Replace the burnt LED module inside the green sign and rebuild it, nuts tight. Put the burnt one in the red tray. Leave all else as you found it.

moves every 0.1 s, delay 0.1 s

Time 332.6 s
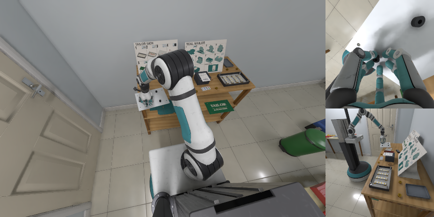C555 R468677392500600500599500514031t500476647i522493647m514519647r486519647l478493647e509550324 E489555

R503477495
R508480494
R510485494
R507492495
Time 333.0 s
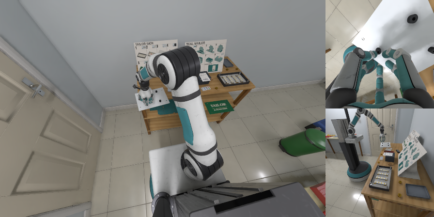C555 R470670390500600501599500514031t500476647i522493647m514519647r486519647l478493647e511546320 E489555

R503497498
hold
hold
hold
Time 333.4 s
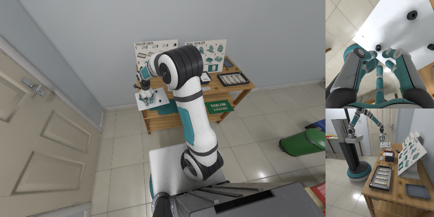C555 R471669389500600500599500514031t500476647i522493647m514519647r486519647l478493647e513544319 E489555

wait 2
R501494499
R501489499
R501482499
R501478499
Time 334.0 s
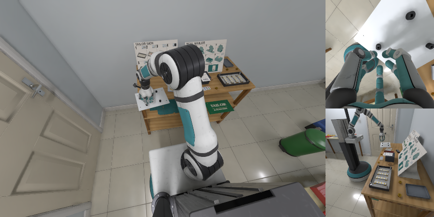C555 R471665389500600501599500514031t500476647i522493647m514519647r486519647l478493647e514543317 E489555

R501480499
R501486500
hold
hold
